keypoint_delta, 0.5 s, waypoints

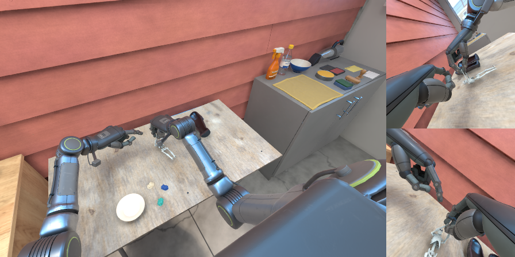R -172 642 607, -22 94 24, -64 -33 69, 0, tips 18 49 148, 28 65 149, 8 63 149, -12 51 67, -26 49 60. L -299 643 547, 26 90 35, -55 44 -71, 0, tips 39 -93 113, 34 -131 144, 7 -48 76, -12 -45 69, -26 -45 65. Camera 738, 0 70 71, 100 0 0

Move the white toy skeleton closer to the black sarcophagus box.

R501515500t501507498i499495498m499496498r500500500l501499501 L500500500t501501501i500500500m500500501r500500500l500500500
